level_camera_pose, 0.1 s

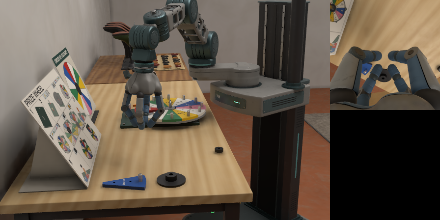R -81 417 1206, -6 100 -4, 99 5 -14, 26, tips 0 -23 157, 22 0 157, 0 22 157, -22 0 157. Base. Camera 552, -1 30 95, 100 3 0
R480604552494600496599505486026t500500500i500500500m500500500r500500500 B500500500

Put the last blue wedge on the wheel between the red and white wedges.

R479605536492600495599509511026r499500500
